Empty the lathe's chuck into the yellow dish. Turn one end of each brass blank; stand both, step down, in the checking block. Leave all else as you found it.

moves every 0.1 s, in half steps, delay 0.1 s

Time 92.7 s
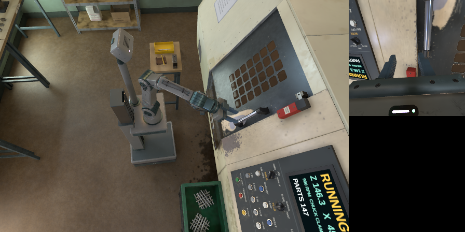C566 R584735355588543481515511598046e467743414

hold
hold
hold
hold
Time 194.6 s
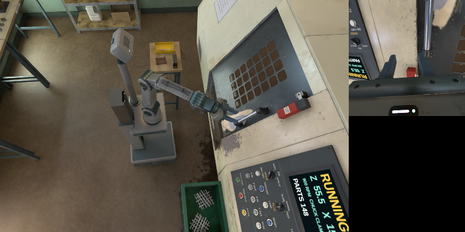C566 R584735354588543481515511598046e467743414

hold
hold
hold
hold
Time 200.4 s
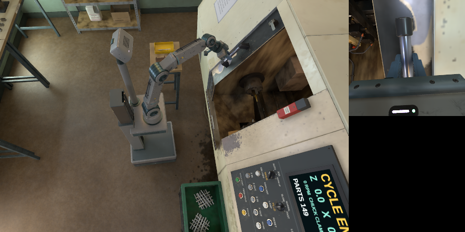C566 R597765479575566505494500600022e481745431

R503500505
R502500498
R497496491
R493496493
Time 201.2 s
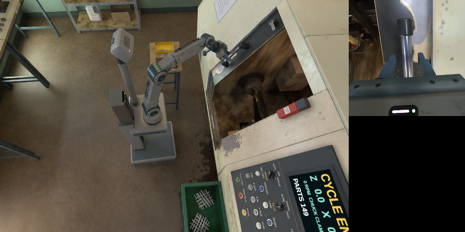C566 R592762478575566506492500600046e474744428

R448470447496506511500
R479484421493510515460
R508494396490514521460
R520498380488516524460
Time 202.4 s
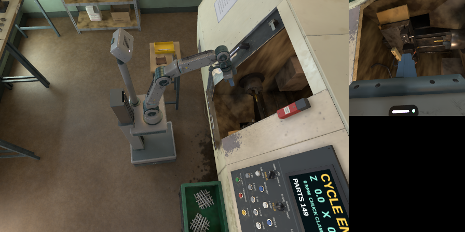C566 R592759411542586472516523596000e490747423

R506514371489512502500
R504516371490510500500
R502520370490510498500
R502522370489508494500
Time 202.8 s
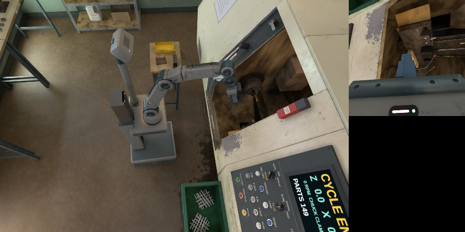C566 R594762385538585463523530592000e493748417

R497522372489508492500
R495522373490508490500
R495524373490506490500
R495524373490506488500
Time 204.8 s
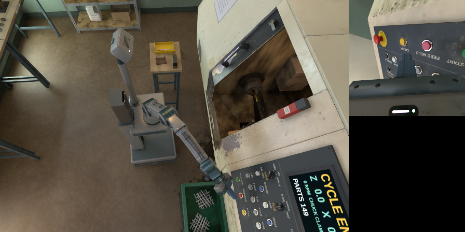C566 R586790257566538435556534576000e496767366

R519522446495500491500
R528520466497500495500
R538518480
R541518487
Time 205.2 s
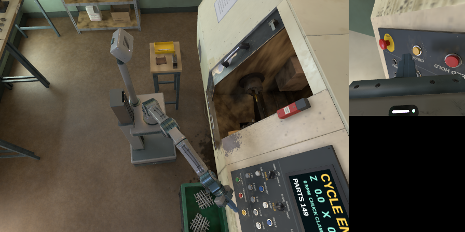C566 R590796243568532433558532575000e500782354

R534516492498500500500
R525512498
R516506501
R514504502
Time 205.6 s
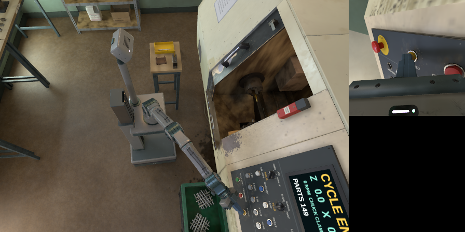C566 R596799242568531433559532574000e505788352

R516506503
R518506503
R522510502
R524512502
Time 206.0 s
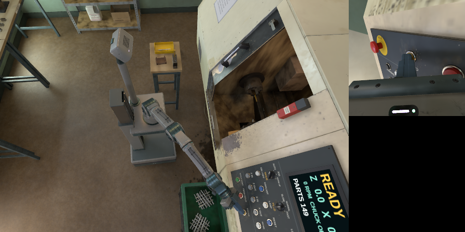C566 R596799242567531433559533574000e506788352

R526512502
hold
R526510502
hold
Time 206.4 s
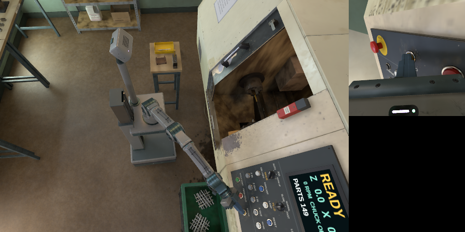C566 R597799242567531432559533573000e507789352

hold
R503500509
R479492519504498499500
R452484547510498502500
R435480574517500505500
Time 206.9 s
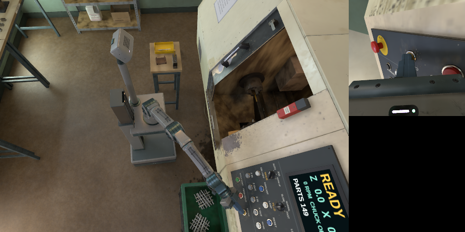C566 R596799243567532433559532574000e505784354

R439490597527504509500
R452508614535506510500
R464516626541506511500
R464516630542506513533
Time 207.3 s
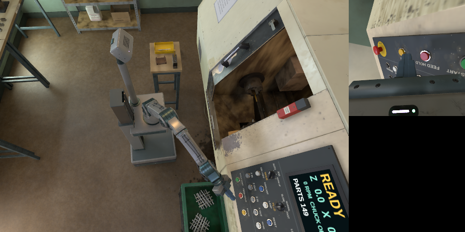C566 R585797263564546439559522578000e495765369

R468516630542504513500
R471516633542504513500
R471516635542504513500
R471516635542504513500
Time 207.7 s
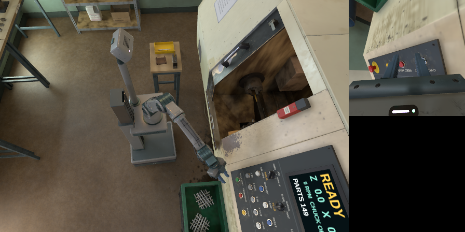C566 R578801293557569455560503580033e489752389

R473516635542506513500
R477516636540506513500
R482516639538506513500
R491516638535508510500
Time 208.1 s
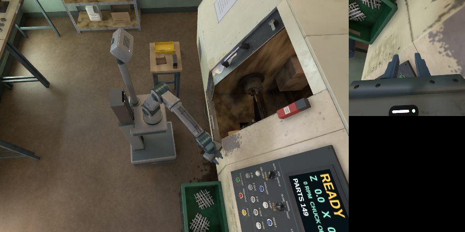C566 R572804321548584475564486576033e483747400

R502518634531512507500
R512520632527516507500
R525524628522518504500
R538524622514520500500
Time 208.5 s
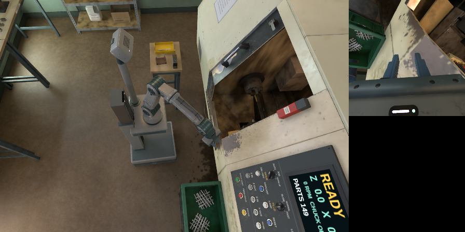C566 R572807345543590487570476567033e479745407

R550526614509524497500
R561528610505526497500
R570530603501528496500
R577528598499528494500
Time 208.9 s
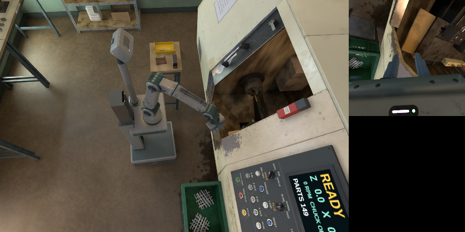C566 R583814372541590485581471551033e480745413

R581530595502526490500
R584530591504524489500
R589530588506520487500
R593530587509516483500
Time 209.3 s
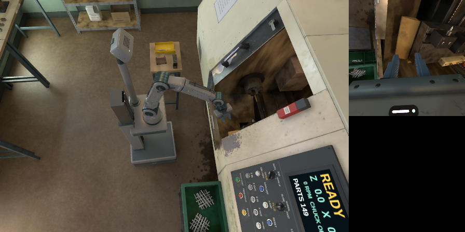C566 R600820392543588479587466535033e492748416

R597530585513514482500
R600530582516510480500
R603530576516508476500
R605530575518506475500
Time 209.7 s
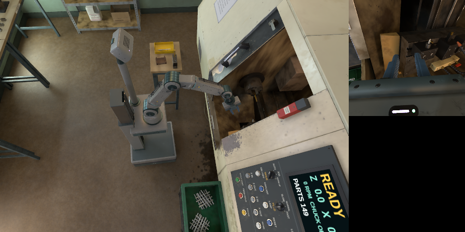C566 R620826409552583483585452523033e506754421

R607528575519504473500
R607528573519502473500
R604526570518502475500
R595522563518502477500
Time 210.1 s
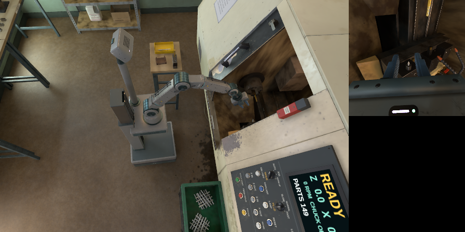C566 R639832423564576490576437514033e517761425

R575518549514502480500
R551512533509500485500
R526504517
R510500504503500496500
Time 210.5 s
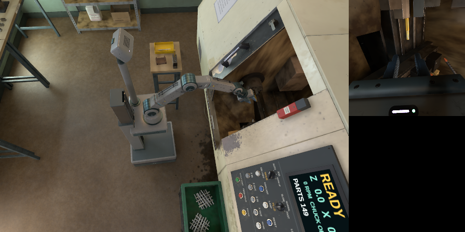C566 R655836435573568497568427506033e528771430

hold
hold
hold
hold
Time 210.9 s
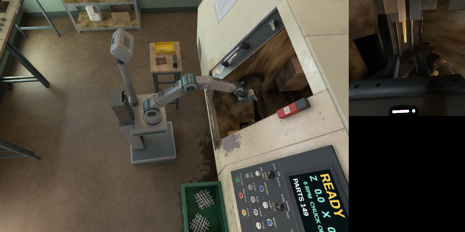C566 R656836435575567497567426505033e528772430

R509510516500500500494
R520520536
R530532552
R532534550
R532534540
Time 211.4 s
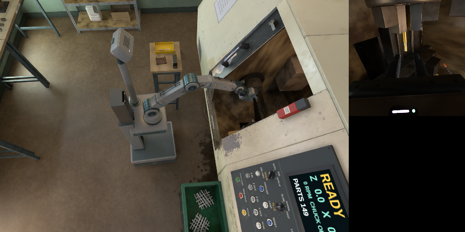C566 R661841443574567497567426505027e534778436

R530530529
R527526519
R524522512
R515514505
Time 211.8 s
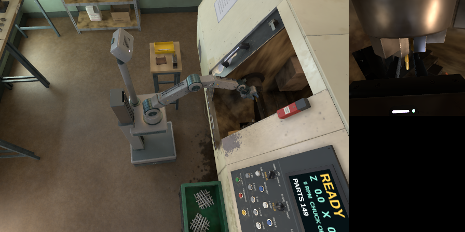C566 R666847448574567497567426505027e538785439

R506506501
hold
R500500500498500500473
hold
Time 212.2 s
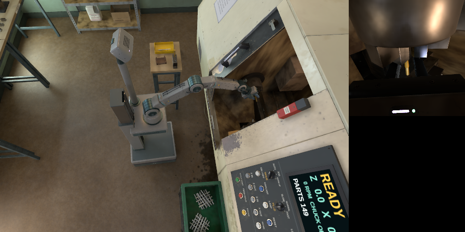C566 R668848448574567497567426505025e540788439

hold
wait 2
R499500494
R500500490
R500500490
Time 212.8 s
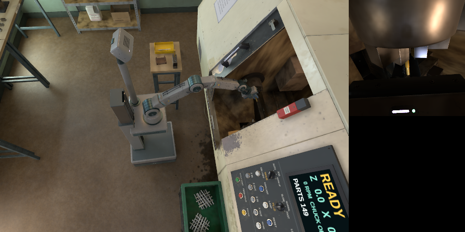C566 R668848448575567497567426505009e540788439

hold
hold
R503498484
R505496470e505498470
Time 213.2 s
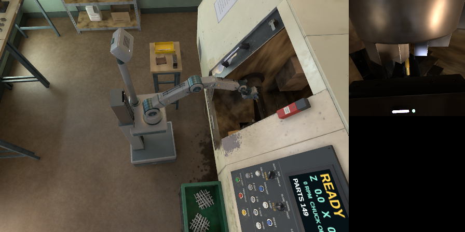C566 R668848447574567497567426505009e540788438

R507496459e506498463
R506496454e504498466
R504498450e504496466
R503498444e502496464
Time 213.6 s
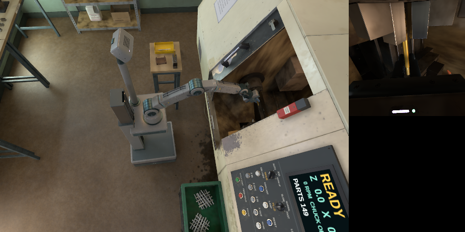C566 R670848437574567497567426505009e541787431

R499494437e499490459
R489488435e489480458
R462466449e467450466
R433450464500498502500e443424478
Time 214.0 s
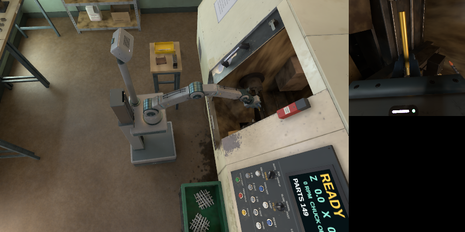C566 R667845424575566497567426505009e538782423

R402446481493494505500e421406489
R381462486482488509500
R370490490473482514500
R367512496468480519500
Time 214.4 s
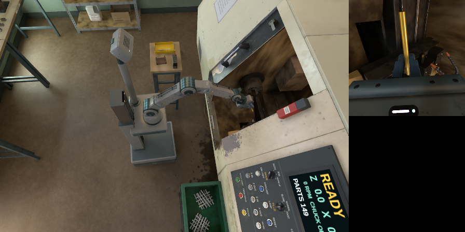C566 R644837422572569495569430519009e520763422

R364526499464478520500
R364530499462476520500
R364530499462474520500
R366528502462474520500
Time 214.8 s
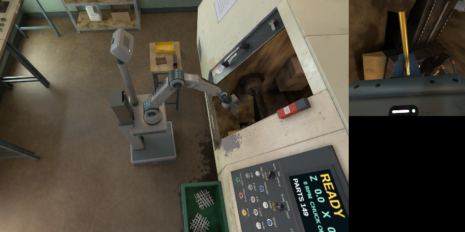C566 R616843421564576488571448548009e503753427

R365528506460472522500e421468521
R366528512458472521500e424472516
R377526518454470521500e431478511
R390522528454468521500
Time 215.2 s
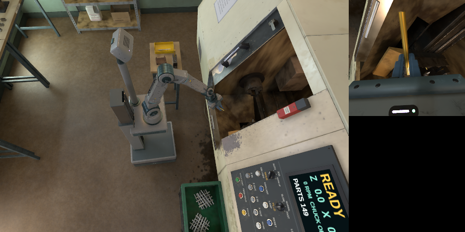C566 R592848422558579479565471571009e491748430

R407516537454466519500
R422512542454464519500
R439508548453464516500
R451504552453464516500
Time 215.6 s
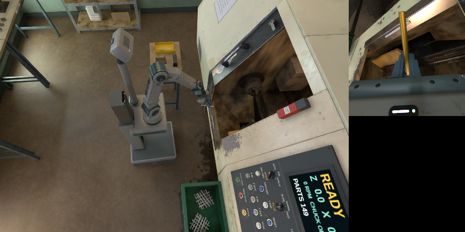C566 R572851431555576466543510590009e480745431

R458502554455464517500
R461502552455464517500
R461502550455464515500
R461500550455464515500
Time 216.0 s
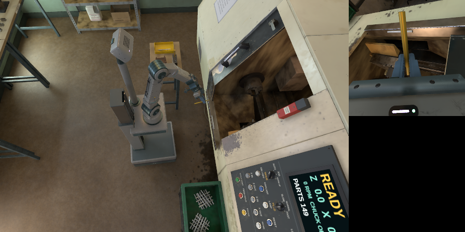C566 R564851441557570457519540590009e479745435

R461500550455466517500
R463502552455466517500
R462502554457464515500
R460500554457464515500
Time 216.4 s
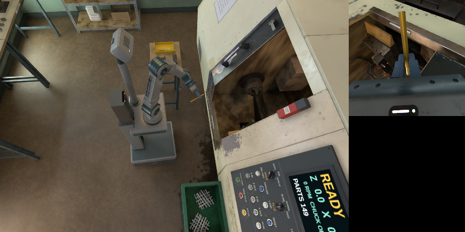C566 R555851453563560451489570571009e480747443

R460498556455464513500
R461500562454464510500
R460500568452464508500
R460500570453464504500
